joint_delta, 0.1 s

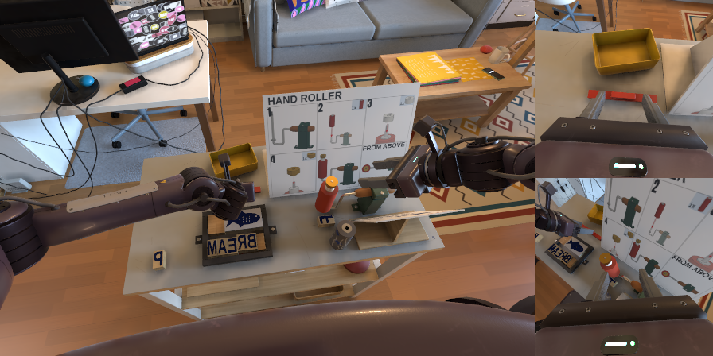R joints 107 106 -119 130 -42 1 -109, 421 -291 215, 51 44 -74, 64 -77 -1, 54. L joints 57 27 -93 94 -36 -60 -57, 530 26 50, 63 -3 -78, -4 -100 0, 67. Torso joints 844. Base. Head -8 56. Camera 125 -12 693, 55 -8 -83, -14 -99 0

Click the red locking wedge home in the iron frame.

L505491474472537518485495 B500500500
